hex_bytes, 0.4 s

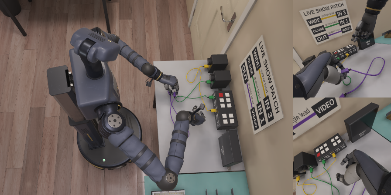R 332 1356 478, 18 62 76, 70 47 -54, 18, tips 15 24 124, 15 70 125, 6 44 74, -10 41 66, -22 39 59. L 210 1421 609, 38 83 -40, -90 44 7, 0, tips 15 -35 124, 16 -57 125, 6 -44 66, -10 -40 58, -21 -39 53. Base. Camera 2322, 3 93 38, 100 -3 0

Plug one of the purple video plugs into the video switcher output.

800800800800800800D198008008008008008008008008008008008008008008008FC4B998AB09AE7D28FFF8008008008008008008017F27E87F47F57F87FB7F47F3800800800
